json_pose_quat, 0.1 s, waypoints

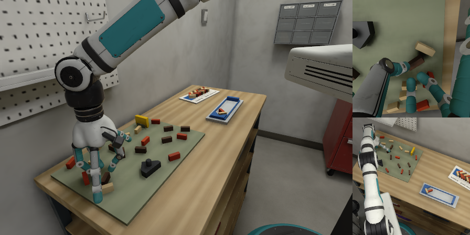R 159 706 871, 0 0 -100, 26 97 0, 20, tips 0 -17 147, 113 -37 129, 11 15 146, -11 15 147, -113 -36 129. Base. Camera -266 585 1207, 88 -16 -45, -20 -98 -3
{"arm": {"position": [0.159, 0.706, 0.871], "rotation": [0.000, 0.129, 0.992, -0.001], "gripper": 0.020, "thumb": [0.000, -0.017, 0.147], "index": [0.113, -0.037, 0.129], "middle": [0.011, 0.015, 0.146], "ring": [-0.011, 0.015, 0.147], "little": [-0.113, -0.036, 0.129]}, "base": [0.000, 0.000, 0.000]}

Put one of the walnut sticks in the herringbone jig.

{"arm": {"position": [0.153, 0.707, 0.860], "gripper": 0.012, "thumb": [0.000, -0.013, 0.147], "middle": [0.009, 0.012, 0.146], "ring": [-0.008, 0.011, 0.147]}}
